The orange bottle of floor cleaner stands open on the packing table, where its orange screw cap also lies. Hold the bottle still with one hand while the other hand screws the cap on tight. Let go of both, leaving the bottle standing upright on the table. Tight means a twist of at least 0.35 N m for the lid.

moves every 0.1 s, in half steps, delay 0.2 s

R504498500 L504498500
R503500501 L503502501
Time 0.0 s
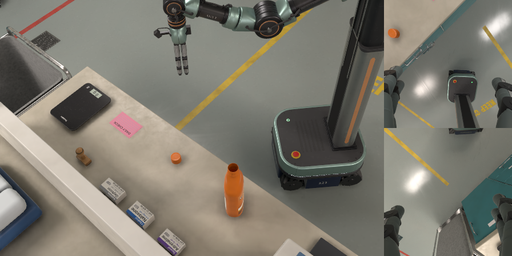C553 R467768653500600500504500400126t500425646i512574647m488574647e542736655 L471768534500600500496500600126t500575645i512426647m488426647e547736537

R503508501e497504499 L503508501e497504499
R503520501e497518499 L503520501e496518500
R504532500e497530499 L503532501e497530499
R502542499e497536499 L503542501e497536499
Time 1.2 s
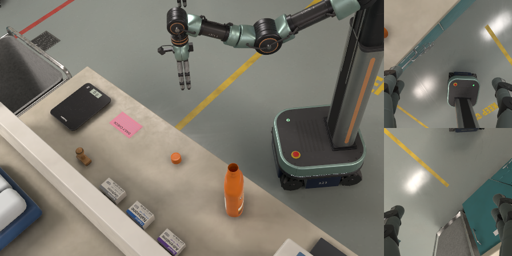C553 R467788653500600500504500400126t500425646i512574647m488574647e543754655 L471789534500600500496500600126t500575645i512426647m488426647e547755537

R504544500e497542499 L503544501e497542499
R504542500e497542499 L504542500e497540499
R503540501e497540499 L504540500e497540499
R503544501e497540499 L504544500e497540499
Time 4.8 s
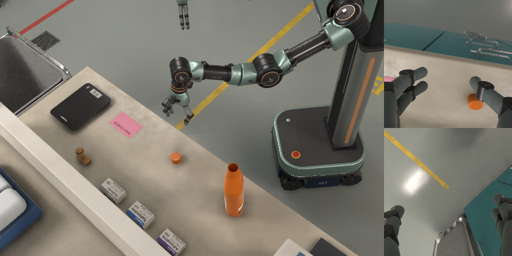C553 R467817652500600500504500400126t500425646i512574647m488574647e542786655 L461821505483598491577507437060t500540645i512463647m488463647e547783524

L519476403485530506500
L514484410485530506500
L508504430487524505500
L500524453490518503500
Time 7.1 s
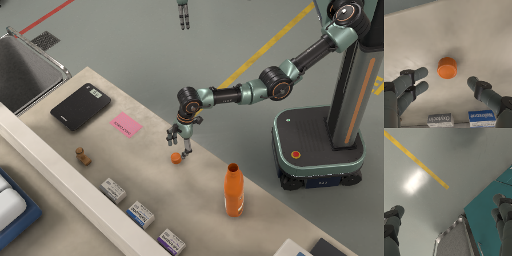C553 R467817652500600500504500400126t500425646i512574647m488574647e542786655 L461829474473595483553500415057t500537645i512463647m488463647e553784508

L494528494t500495500i500505500m500505500
L496520498t500502501i500500501m500500501
L500510500
Li500499500m500499500
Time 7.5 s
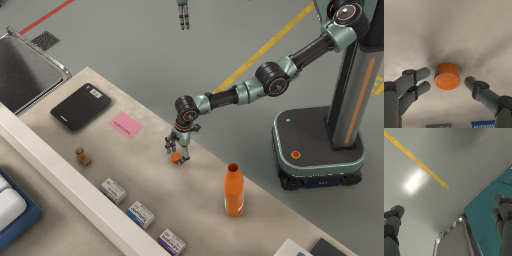C553 R467817652500600500504500400126t500425646i512574647m488574647e542786655 L458837472473595483553500415049t500532645i512467646m488467646e550779510

L505498501i500499500
Lt500495500i500504500m500505500
Lt500488500i500512500m500512500
Lt500488500i500512500m500512500
Lt500498500i500501500m500501500
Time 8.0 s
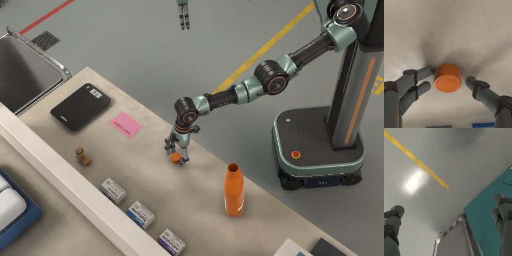C553 R467818652500600500504500400126t500425646i512574647m488574647e542786655 L458838472473595483553500415050t500534646i512467647m488467647e549777510

Lt500495498i500503499m500503499
Lt500491497i500506498m500505498
Lt500488497i500509498m500509498
Lt500490497i500509498m500508498
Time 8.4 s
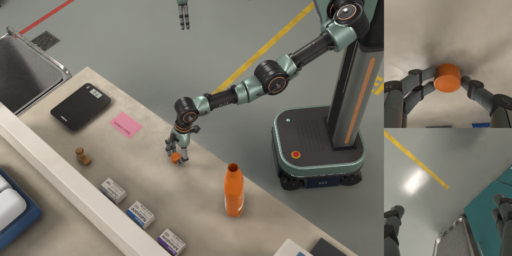C553 R467818652500600500504500400126t500425646i512574647m488574647e542786655 L458838472473595483553500415035t500526646i512474647m488475647e549778510

Lt500490497i500510498m500509498
Lt500494498i500507498m500506498
hold
Lt500493498m500505499
Li500506499
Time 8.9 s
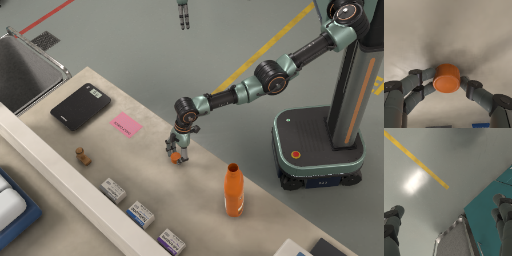C553 R467817652500600500504500400126t500425646i512574647m488574647e542786655 L458838472473595483553500415032t500524645i512474646m488476646e549778510

hold
L508496502
hold
L505498501
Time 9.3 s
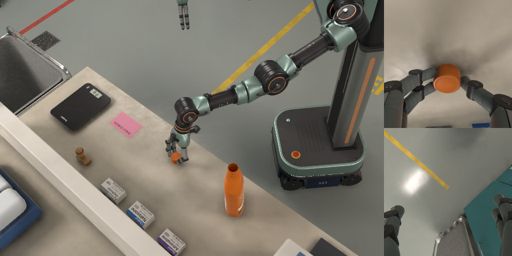C553 R467817652500600500504500400126t500425646i512574647m488574647e542786655 L458838472473595482553500415032t500525645i512475646m488476646e549778510

hold
hold
R503494501 L504492502
R503482501e497480499 L504480502e498478501
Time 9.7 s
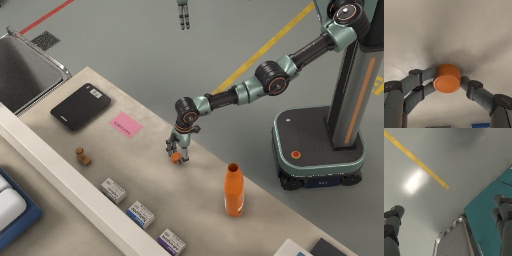C553 R467817652500600500504500400126t500425646i512574647m488574647e542786655 L458838472473595482553500415032t500525645i512475646m488476646e549778510

R503464501e497462499 L505464501e498462501
R503450501e497450499 L505448501e498450501
R505446501e496448500 L507444503e498452501
R504448502e496450500 L505446504e497450502
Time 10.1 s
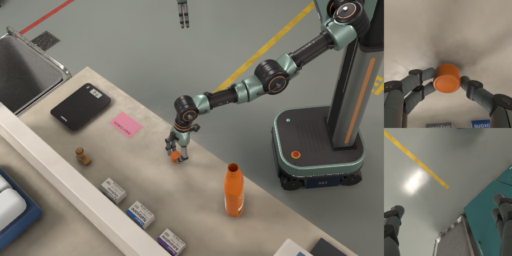C553 R467814652500600500504500400126t500425646i512574647m488574647e542782655 L458834472473595482553500415032t500525645i512475646m488476646e549775510

R503454501e497452499 L504452502e497450502
R501458502e497452499 L504456502e496450500
R503460501e497454499 L505456501e497450502
R504466502e500458500 L505466501e497450502
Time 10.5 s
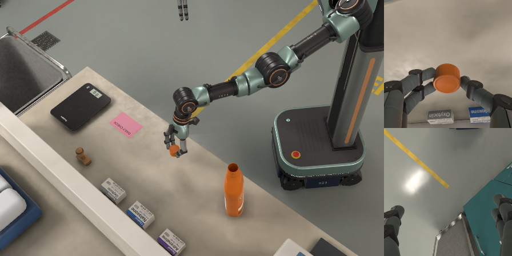C553 R467804652500600500504500400126t500425646i512574647m488574647e542773655 L458824472473595482553500415032t500525645i512475646m488476646e550767510

Re500470500 L505480501e495460503
hold
hold
hold
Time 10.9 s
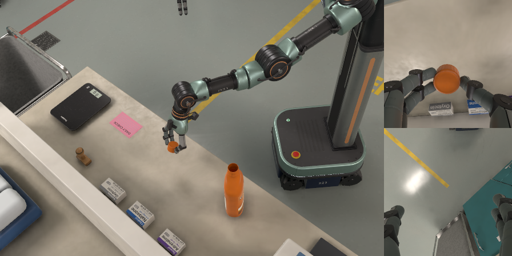C553 R467797652500600500504500400126t500425646i512574647m488574647e542766655 L458818472473595482553500415032t500524645i512475646m488476646e550759510

L504494502
hold
hold
hold
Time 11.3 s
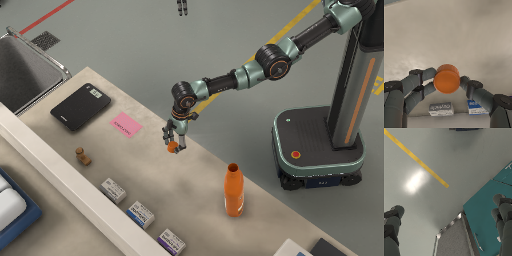C553 R467798652500600500504500400126t500425646i512574647m488574647e542766655 L458818472473595482553500415032t500524645i512475646m488476646e549759510

hold
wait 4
L507494500
L512482488502498499500
L520468474503494498500
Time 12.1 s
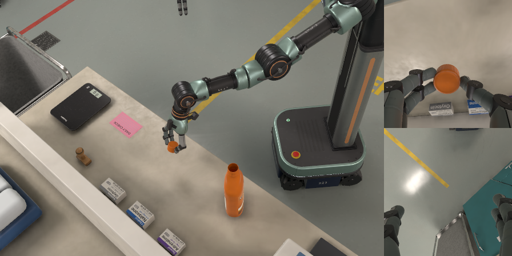C553 R467798652500600500504500400126t500425646i512574647m488574647e542766655 L458818472473595482553500415032t500524645i512475646m488476646e549759510

L529444455506488494500
L539432444508486493500
L544420437508484493500
L550420435508484493500
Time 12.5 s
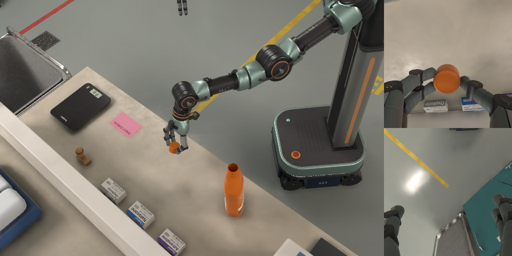C553 R467798652500600500504500400126t500425646i512574647m488574647e542766655 L461812467476596483557500418032t500524645i512475646m488476646e550756507

L553416436509482495500
L557420439507482496500
L557418439507484496500
L559420442507484496500
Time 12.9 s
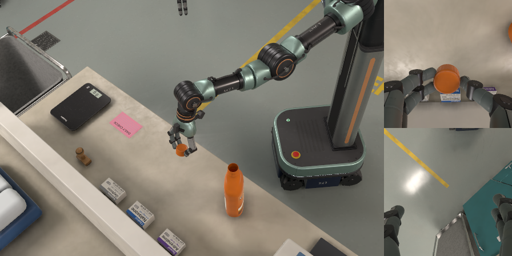C553 R467798652500600500504500400126t500425646i512574647m488574647e542766655 L468799455481597486565502424032t500524645i512475646m488476646e551747498

L562420444507484496500
L566424447505484497500
L569424448505484497500
L569428448505482497500
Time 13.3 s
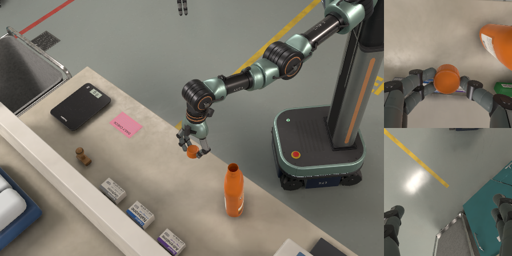C553 R467798652500600500504500400126t500425646i512574647m488574647e542766655 L481781440485598490574504433032t500524645i512475646m488476646e555738491

L573434447506482499500
L577444450506482499500
L576464455507484496500
L567488465507486496500
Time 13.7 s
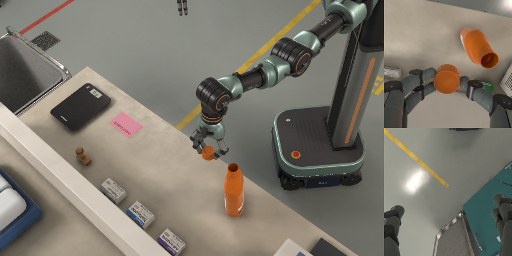C553 R467798652500600500504500400126t500425646i512574647m488574647e542766655 L494766429488599492582506443032t500524645i512475646m488476646e559729484

L551504479506490494500
L536510490504494495500
L519506500
L509502504499498498500
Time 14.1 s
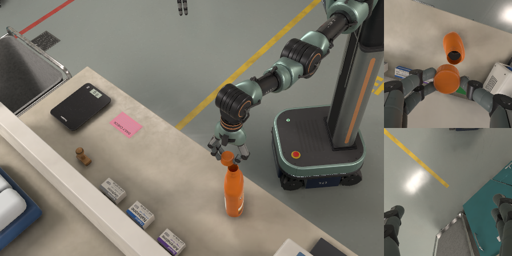C553 R467798652500600500504500400126t500425646i512574647m488574647e542766655 L507763420491600496588506452032t500524645i512475646m488476646e565726479

hold
L503496505500500500500
hold
hold
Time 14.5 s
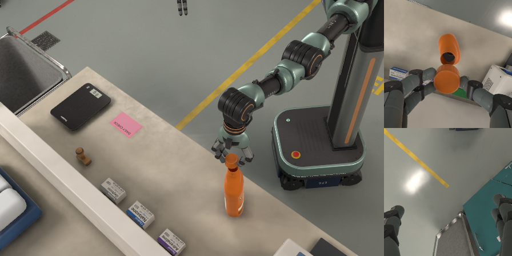C553 R467798652500600500504500400126t500425646i512574647m488574647e542766655 L509764419493600497588505453032t500524645i512475646m488476646e565727478

hold
hold
L504498507
L505500509
hold
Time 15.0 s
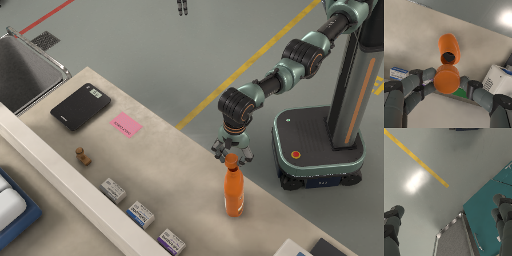C553 R467798652500600500504500400126t500425646i512574647m488574647e542766655 L509764419493600497588505453032t500524645i512475646m488476646e565726478

hold
L503496505
hold
L505504509502500499500
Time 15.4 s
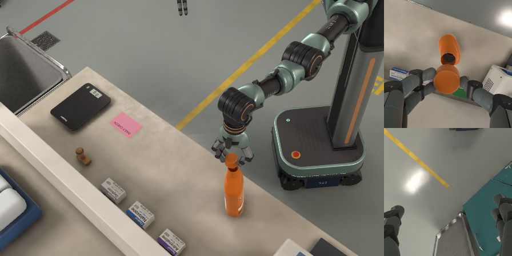C553 R467798652500600500504500400126t500425646i512574647m488574647e542766655 L509764420493600497588505453032t500524645i512475646m488476646e566728478

L507520512503500498500
L508534514504500495500
L508538514506500494500
L507536512506500494500
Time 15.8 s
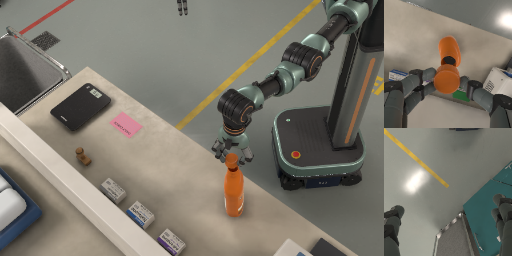C553 R467798652500600500504500400126t500425646i512574647m488574647e542766655 L509766421494600498588505453032t500524645i512475646m488476646e566729478

L506528510
L505522509
L505520504
L505520504
